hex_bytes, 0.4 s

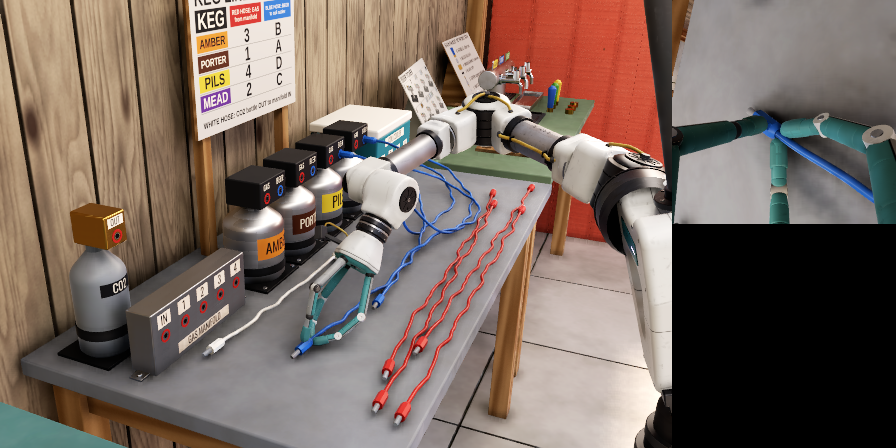R -34 631 1033, -47 74 -47, 52 67 53, 13, tips 0 -24 200, 9 -2 195, -6 -2 196. Base. Camera 643, 0 37 93, 100 0 0

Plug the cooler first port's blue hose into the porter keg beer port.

81C7BD5A48168BB8D9E4D800800800800800800800800800800800800
